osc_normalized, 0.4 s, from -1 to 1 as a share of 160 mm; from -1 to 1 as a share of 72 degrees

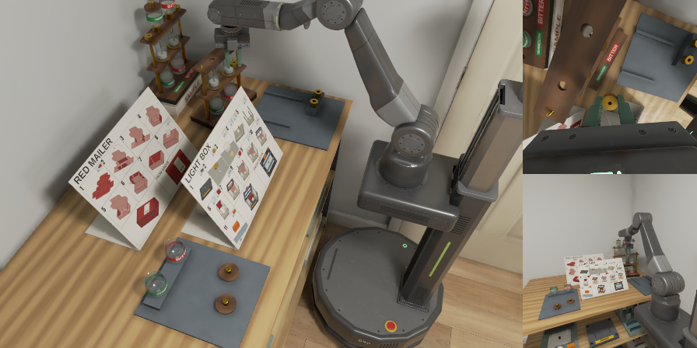R 679 -117 267, 0 -1 -100, -92 -38 1, 25. Base. Camera 162 1042 1165, 22 -61 -76, -94 -34 0

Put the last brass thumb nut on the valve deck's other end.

[0.288, 0.208, 0.207, -0.001, 0.001, 0.533, 1.00, 0.000, 0.000, 0.000]
